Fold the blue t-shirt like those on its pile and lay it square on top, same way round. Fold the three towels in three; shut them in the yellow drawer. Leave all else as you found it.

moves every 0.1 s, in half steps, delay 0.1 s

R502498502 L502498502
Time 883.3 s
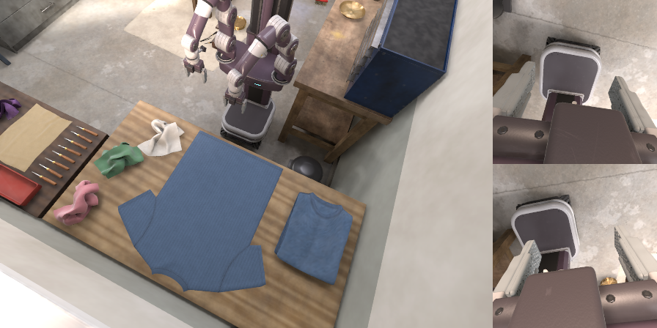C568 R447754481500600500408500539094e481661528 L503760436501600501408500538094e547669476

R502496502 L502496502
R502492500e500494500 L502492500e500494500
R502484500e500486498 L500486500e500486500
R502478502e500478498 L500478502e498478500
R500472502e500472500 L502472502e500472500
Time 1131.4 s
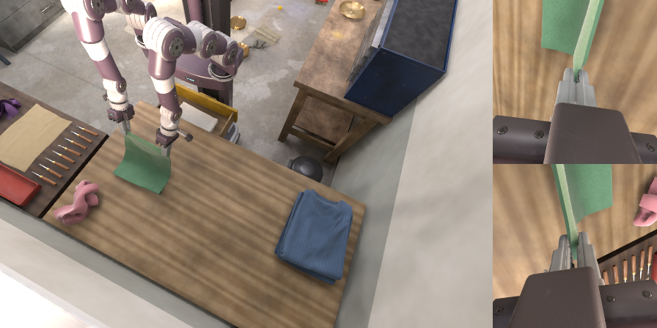C568 R379733378489589456459455421011e390615420 L428735354474589463537545581004e451615387

R523542551508498496500 L525542552508502496500
R525542552508500496500 L525542554508502496500
R525538554506500496500 L525540552506500496500
R525536554506500496500 L527538554506500496500
R527534556508500496500 L527536554508500496500
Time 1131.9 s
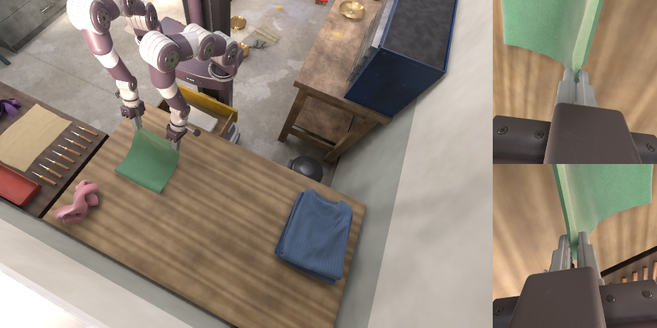C568 R386745392492592462458462418011e391623416 L435746368476592469539539584004e447624384

R527532558510500497500 L527534556510500495500
R529530558512500497500 L529532558510500495500
R529528560512500495500 L531528560510500493500
R527524556510498495500 L529524556510500493500
R521518545508498496500 L521518545510500495500
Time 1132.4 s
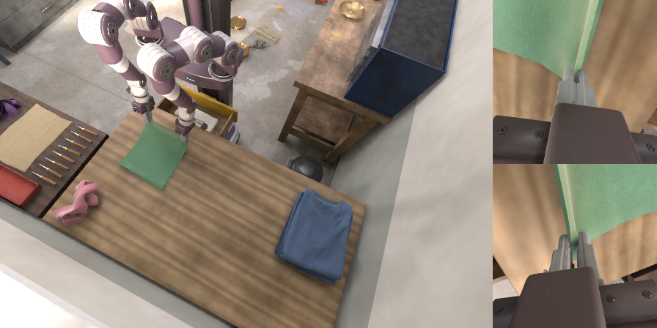C568 R394753407496596471457472414011e395630412 L442755384481596477541529587004e441633384

R514510531506500498500 L514512531
R505504514 L507506514502502498500
R502500504502500500500 Le513494511
R500498502 Le515492511
Le514492509
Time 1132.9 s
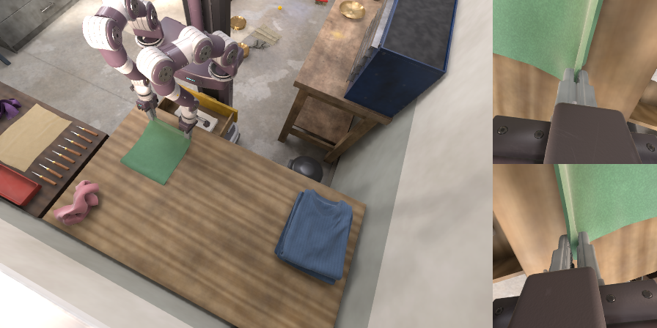C568 R395755411497597474457476413011e396632412 L444757387483596480542526587004e441635384

L502498502
hold
R504500506502500500500 L504498506502500498500
R507500514504500498500 L507500514506500496500
R512500527508500498500 L514502527508500494500
R518500537514500497500 L520502537510500493500
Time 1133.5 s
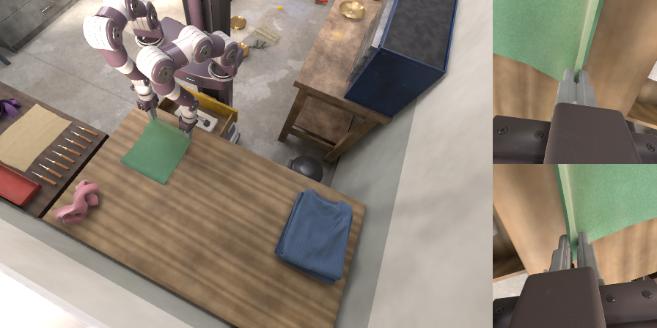C568 R397755413497597477457478413011e398632412 L445757390484597483542522588004e440635385

R518500539514500497500 L518500537511500491500
R514500531510500499500 L514500531508500492500
R509500519506500498500 L509500521506500494500
R504500508504500498504 L506500508
hold
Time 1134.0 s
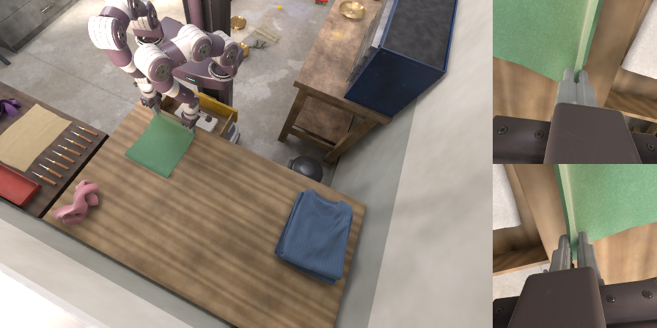C568 R400756420499599486456487411011e400632412 L448757397490599490543513589004e438635387

hold
hold
hold
hold
R494484492496500502500 L494484492498500502500
R489468477492500502500e496486508 L489468477494500506500e524462509
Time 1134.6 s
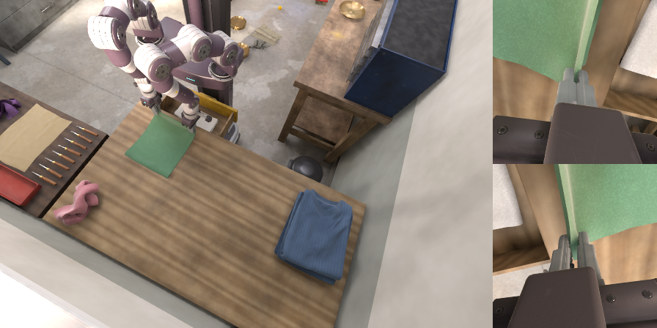C568 R400754419499599485456486411011e400630412 L448756396490599489543514589004e439633387

R482452465490500503500e487450521 L484450465492500508500e535442514
R479440455486500503500e486436539 L479438455490500507500e539430520
R477434451484502503500 L477432451488500507500e543428526
R475434450486502505500 L477432453487500509500e542434530
R475432452486500505500 L477430453487500509500e542438532
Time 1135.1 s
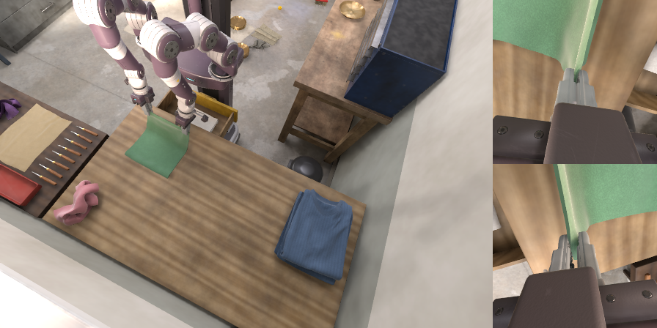C568 R394738407496596473456474414011e396614422 L442740384482596479541527587004e450615393

R477432453486500505500 L477430451488498507500
R479432453488500503500 L477430453488498505500
R479432455490500503500 L479430455490500505500
R477430455490500505500 L479428455490500507500
R477430453488502505500 L479428455488500507500
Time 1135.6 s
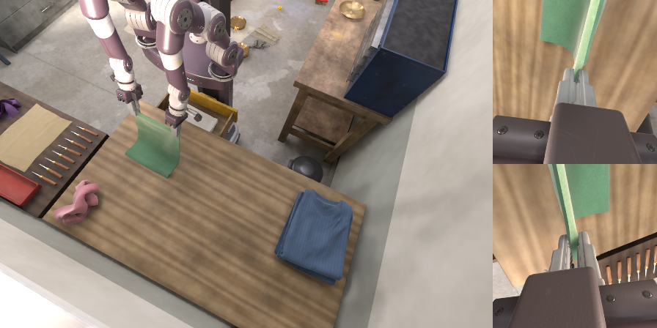C568 R387719394493592462458462417011e395600436 L436720370476592470539538584004e461600402

R477430453488502505500 L477428453488500505500
R477432453490500503500 L477430453490498505500
R477432453490500503500 L477432453490498505500
R475434450488500505500 L477434451490500505500
R475436448488500505500 L477436449490500505500
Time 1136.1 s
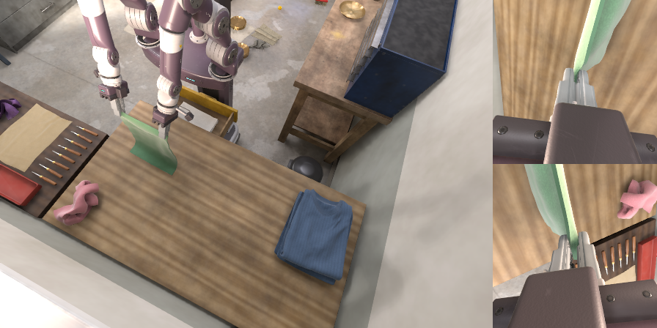C568 R381700380489587452459452422011e396593446 L429702357472588461536548580004e468593410

R475436446490502503500 L475434446488500507500
R473438446490502503500 L475436446488500507500
R471440446490500505500 L475438446490500505500
R471440444490500505500 L473438444490500505500
R471442444490502505500 L475440444490498505500
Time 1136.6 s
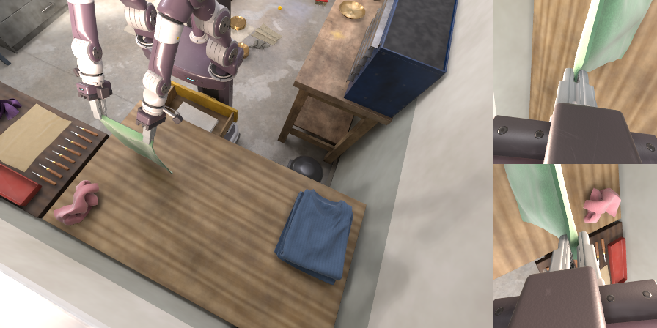C568 R373683365485582444461444427011e395591448 L421685341467582453534557575004e470591411

R477454455492502504500 L481452455492498506500
R484466469494500504500 L486466469494500504500
R493482486 L493482484
L498492496
R502498502
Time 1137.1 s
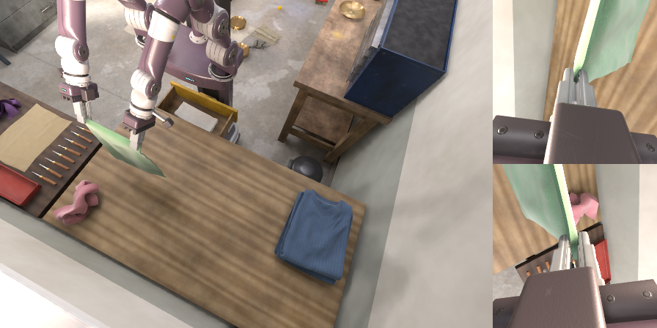C568 R369676357483579441462440430011e394592446 L418677333466579450532560573004e470592410

L502498504498500500500
hold
hold
hold
hold
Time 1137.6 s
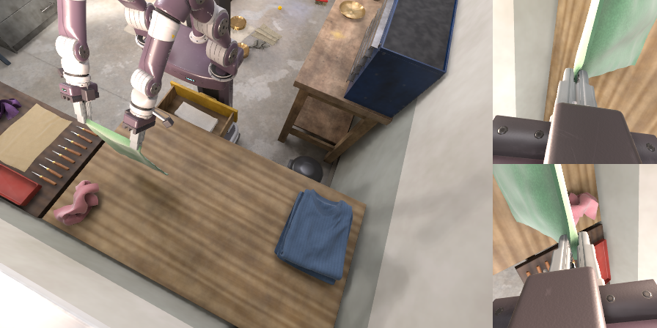C568 R369676357483579441462440430011e394592446 L418677334466579449532561573004e470592410

hold
hold
hold
hold
hold
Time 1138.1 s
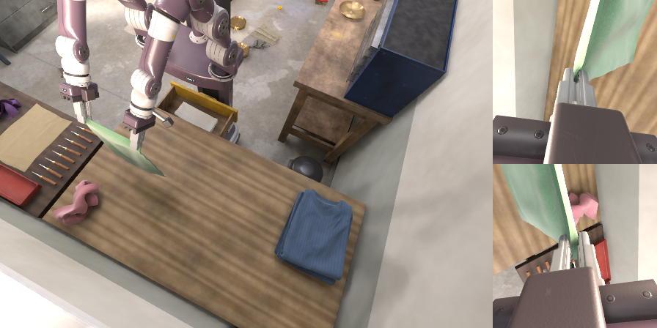C568 R369676357483579441462440430011e394592446 L418677334466579449532561573004e470592410

hold
R493492488498500500500 L493492486498500502500
R484488469 L486488469
R477488455496500502500 L479488455496500502500
R473490446496502504500 L473490444494498502500
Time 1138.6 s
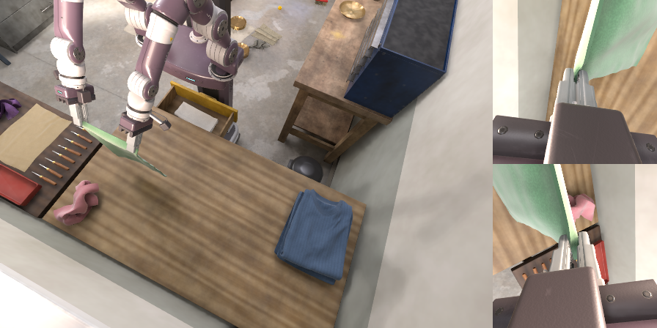C568 R366674351483578440462439431011e393594442 L415676327465578448532562572004e467594406

R473494448496502504500 L475494446494498502500
R477500455 L479500455
R486512471 L488510471
R496524492500500500500 L496522492500500500500
R512536527502500500500 L513538525502500498500
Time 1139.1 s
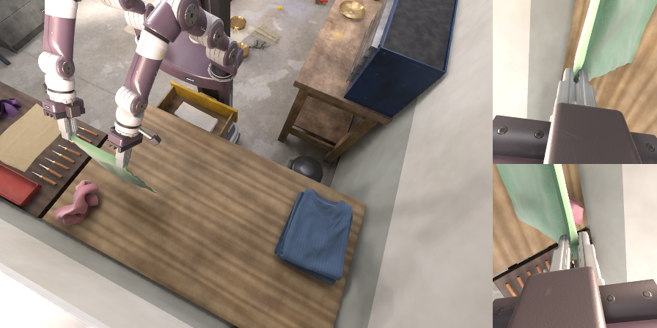C568 R361677340482577439463438431011e390600434 L410678317465577447531563571004e463599399

R527548556506500498500 L527548554504500498500
R532550566508500496500 L532550566506500498500
R532554568508500496500 L532554566508500496500
R530556564508498496500 L530558562508500494500
R531556560508498494500 L529558560508500494500
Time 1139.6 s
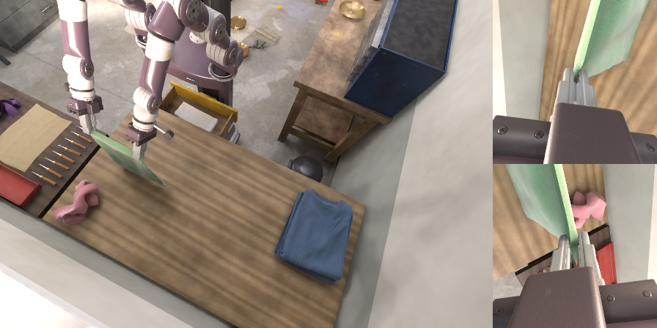C568 R369692357484581444462442428011e392598437 L418693333467581452533558575004e464598402

R529558558510500495500 L527558558508500494500
R529558558510500497500 L527560558508500496500
R529560558508500496500 L527562556508500496500
R527562556508500496500 L525562554508502494500
R525564554508500496500 L525564552508502494500
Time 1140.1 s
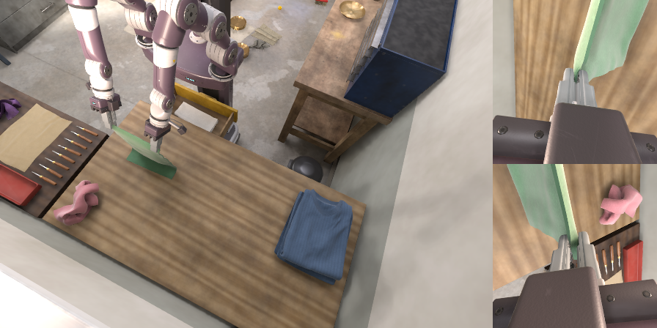C568 R376709372488586451460450423011e392600435 L425711348470586458536551579004e462601400

R525564552508500496500 L525566552508500496500
R525564552508500496500 L525566552508500496500
R525562552508500496500 L525564552508500496500
R525560554510500497500 L527562554508500494500
R527560556510500497500 L527560556510500495500
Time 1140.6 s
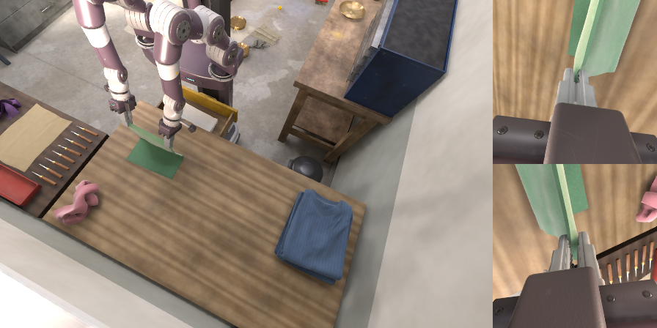C568 R383727385490590458458458420011e392609427 L432729362474590465538543582004e456609395

R527558558510498495500 L527560556512500493500
R527558556512498495500 L527560556510502493500
R527556556512500497500 L527556554510502495500
R525550556512500497500 L527552554512500495500
R525542554512500495500 L527544554512500493500
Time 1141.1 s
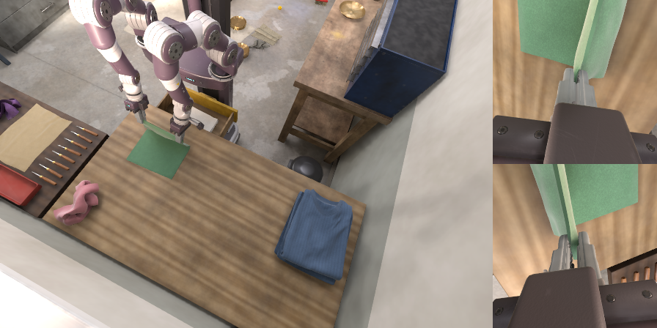C568 R390744400494595468457469415011e394620418 L439745377479594475540532586004e449621389

R525536554512500495500 L525538554511500491500
R525532552512500497500 L525534552511500491500
R523530551514500497500 L525530550512500493500
R523524549514500497500 L525526550512500493500
R523520547514500497500 L521520545510500493500
